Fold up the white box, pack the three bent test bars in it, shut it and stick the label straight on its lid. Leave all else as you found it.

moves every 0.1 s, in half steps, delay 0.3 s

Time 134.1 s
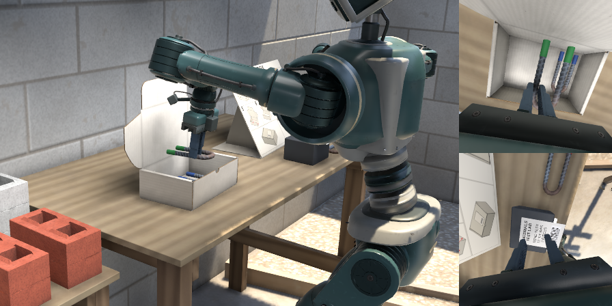C517 R578619738498600503598502479036e648564710 L482624644488599506547500588011e473547571

R558512580498524500500
R562528564498524498500
R566546547500526498500
R566564525498526500500
R559568509498524500500
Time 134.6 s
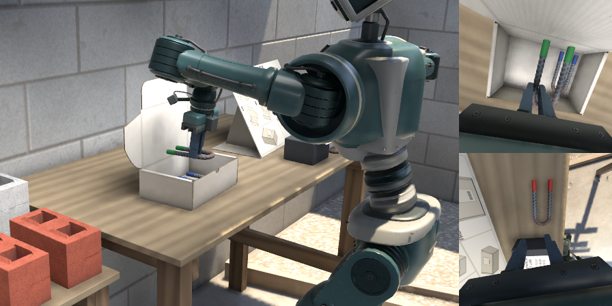C517 R593622758499600501590501457036e649566709 L482625644488599506547500588011e473547571

R536546502500516500500
R515518499
hold
hold
hold
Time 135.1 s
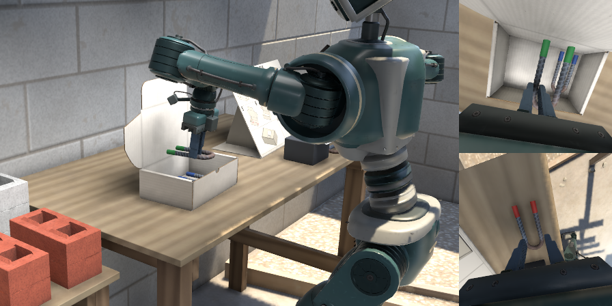C517 R607636763500600500581500441036e653568706 L482625644488599506547500588011e473547571

hold
hold
R498498502
hold
R498500500
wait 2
R510526500 L500526500
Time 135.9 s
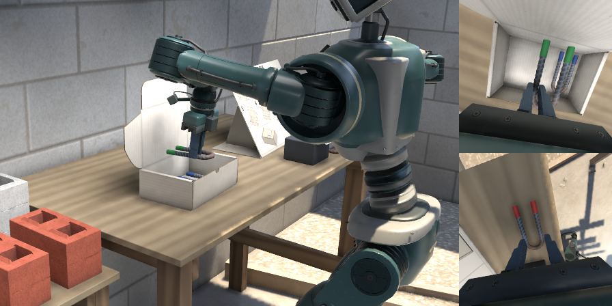C517 R607635763500600500581500441036e653568706 L482625644488599506547500588011e473547571

R517552498 L500554500
R517566498e494488507 L500570500
R511562498e487480514 L500566500
R506550499e482484517 L500566500
R500534500500500500464 L500564500e503534515
R498518500 L500552500e503526513
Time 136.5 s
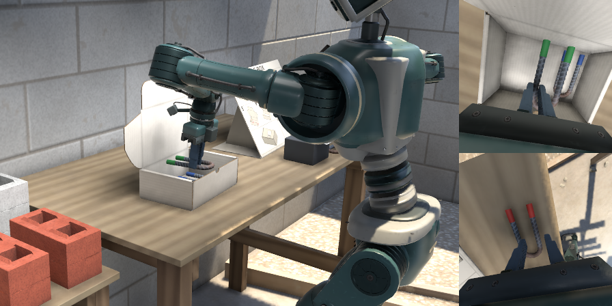C517 R609644763500600500581500441036e653567706 L482634644488599506548500588011e473552572

L502536500e503516507
L500520500
R500500502 L500512500500502500511
L500504500
hold
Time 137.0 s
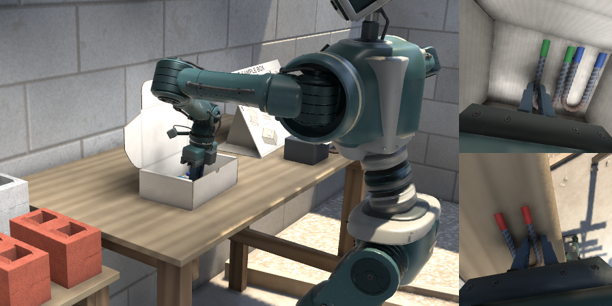C517 R610652762500600500581500441019e650564709 L482648644488599506548500588011e474560575

hold
hold
hold
R500482500 L500466498502486492523
R500462500500498500500 L502432498503472486500
R498430500500490502500 L502414498503464484500
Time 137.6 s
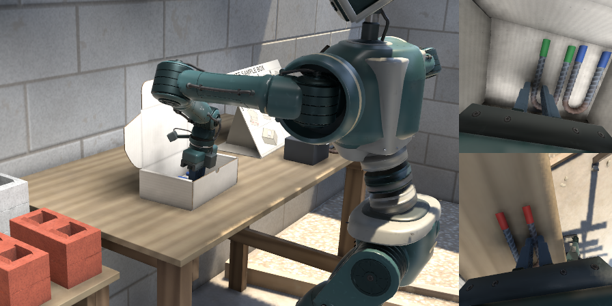C517 R610652763500600500581500441011e650564709 L482650644488599507548500588022e474561576

R496406499500480502500 L503416497504464482500
R490394500500476500500 L499416494504464482500
R478400499500476500500 L495420485504466482500
R450426495500476500500 L484432468503466484500
R423450487500476500500 L472444451503466484500
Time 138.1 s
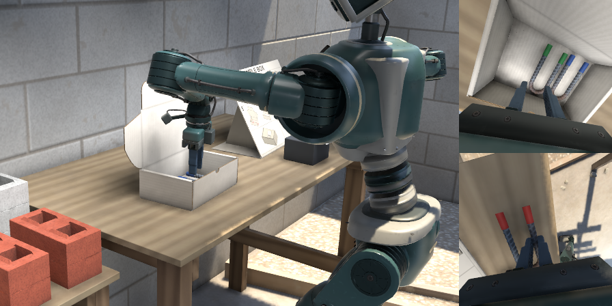C517 R610636763500600500586500449011e654565706 L483632644498600508524493597038e472554570

R411470465500474500500 L464456441504466482500e491482418
R419482441500474500500 L461462436506466483500
R430488426500476500500 L463466435505466485500
R438488417500476500500 L461464434503466484500
R439488415500476502500 L461466434504464482500
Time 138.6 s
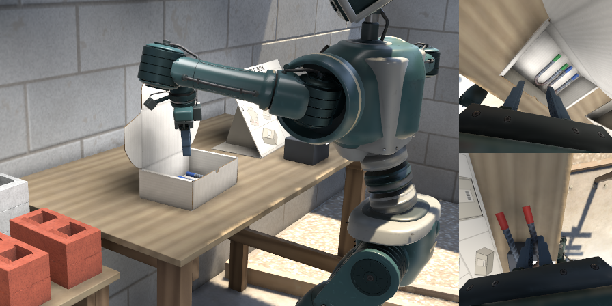C517 R593621758500600500595500469011e650563709 L476617633510599513491488599045e470548554

R439490415498476502500 L461464434504464482500
R436492417498476500500 L461464434503466484500
R436494419500476500500 L459464436503466484500
R433496420500476500500 L458466438504466482500e519496439
R431498422500474502500 L455466445504466482500e516500452
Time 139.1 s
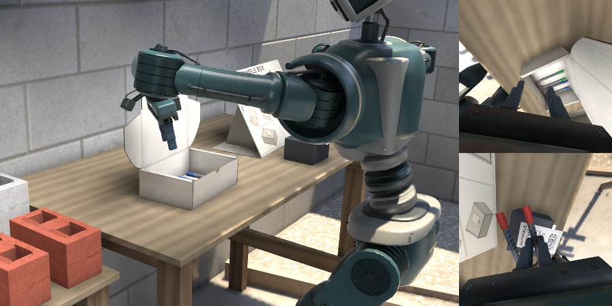C517 R577619737500600500600500491011e647562711 L467607616519596522459488590045e471548532

R429500423498474502500e437480527 L442470473503466484500e509500479
R430502426498476500500 L432480504503466484500e495500515
R428500427500476500500 L426486529503466484500
R430502426500476500500 L428492540504466482500
R428500425500476502500 L431492546504466482500
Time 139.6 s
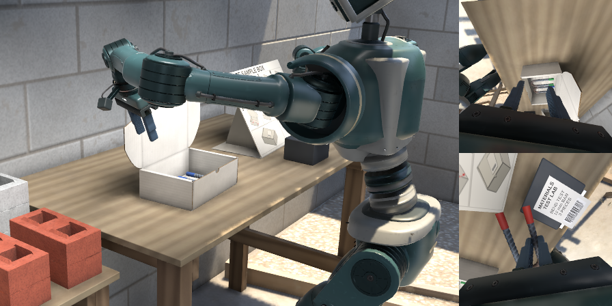C517 R559619716500600500599500514011e634559717 L454599604524592532432493573045e475548519

R429500423500476502500 L435492543505468485500
R426502425498474500500 L459496528504478493500
R425502429498474500500e396484498 L485500511
R425504433500476502500e398486490
R422506434500476502500e394490481
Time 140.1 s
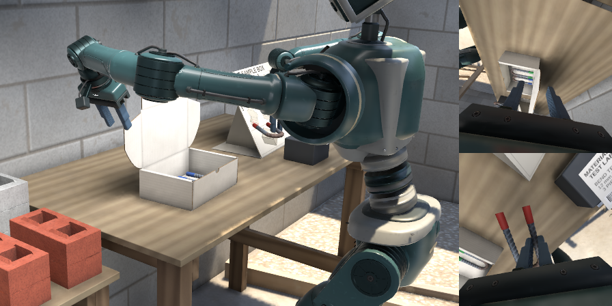C517 R540619697500600501594500535011e611554722 L436596614527586543413502550045e471549532

R420508436500476500500e395498475
R418506435500476500500e397498467
R418506435500476502500e406500463
R417506437500474502500 L500498500
R417508437500474502500
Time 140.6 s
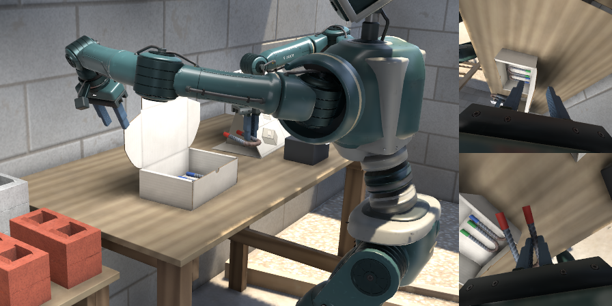C517 R519621680501600500584499555011e584552718 L435597615526586543412502548045e470549534

R417506437500476502500
R419506438500476502500
R419506438500476500500
R419506438500476500500
R420506436500476502500
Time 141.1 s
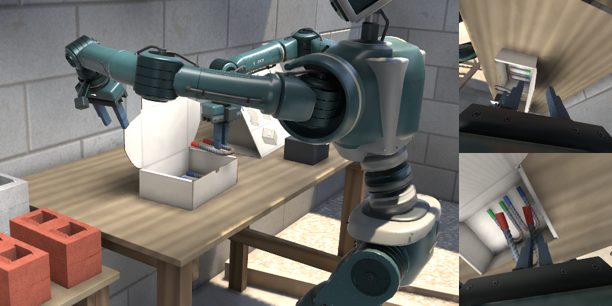C517 R498624663500600500569500572011e559553706 L435596615525586543412502548045e470549534

R421504432500474502500
R428502435500476502500
R456500460500486502500
R483500486
hold
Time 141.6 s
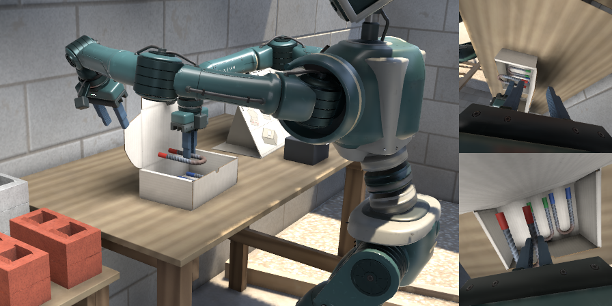C517 R477626646501600500551500586011e540558686 L435596615525586543412502548045e470549534

R502498502500500500500 L500500500
R502502502
R500526502
R500552500
R500566500
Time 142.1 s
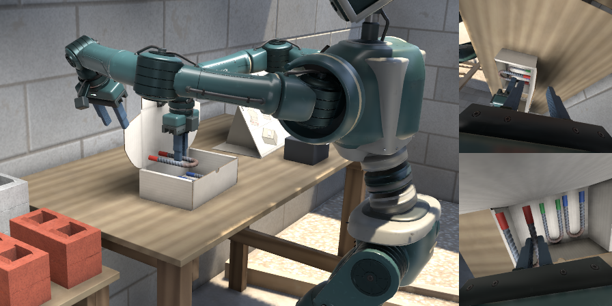C517 R473626642500600500548500588011e536559679 L435596615526586543412502548045e470549534

R500568500
R500568500
R500564500
R498552500
R500536500500500502511
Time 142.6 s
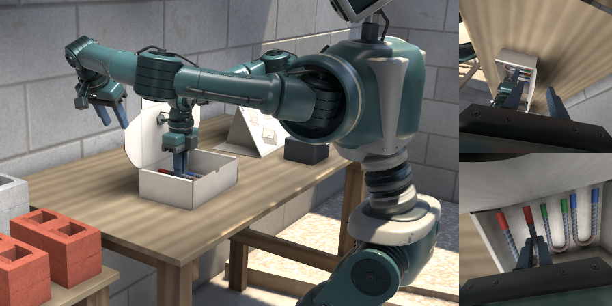C517 R473641642501600500548500588011e536566678 L435596614526586543412502548045e470549534

R500518500
hold
hold
hold
hold
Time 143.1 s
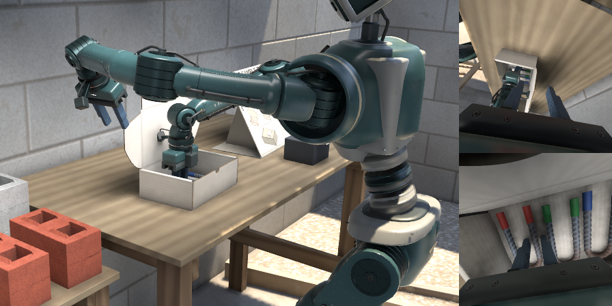C517 R473651642500600500548500588022e536573676 L435596614525586543412502548045e470549534

hold
hold
R500500498
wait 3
R509462496495514497523
R518426492489528496500e508452530
R523404491487534495500e512444537
R524408493489536496500
R526412504487536495500
R529418518487536495500
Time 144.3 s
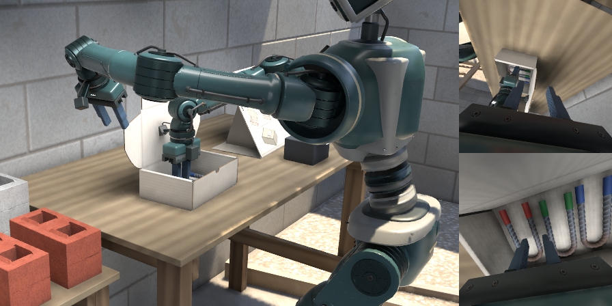C517 R475643641501600496556503583033e537568679 L435596614526586543412502548045e470549534

R535434544487536495500
R539452566487534495500
R540466578487534495500
R542468581487536495500
R542468581487536495500
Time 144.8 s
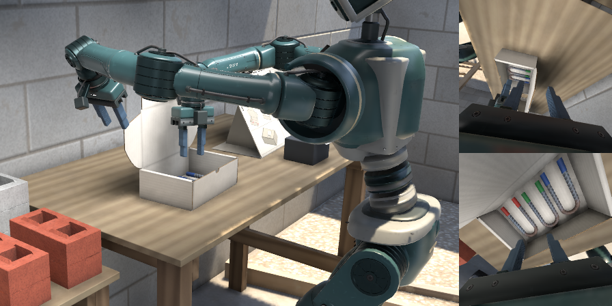C517 R482621644501599485580508560045e544558691 L435596614526586543412502548045e470549534

R542468581487534495500
R540468580487534495500
R540468580487534495500
R540468580487536495500
R540468580487536495500e571488530
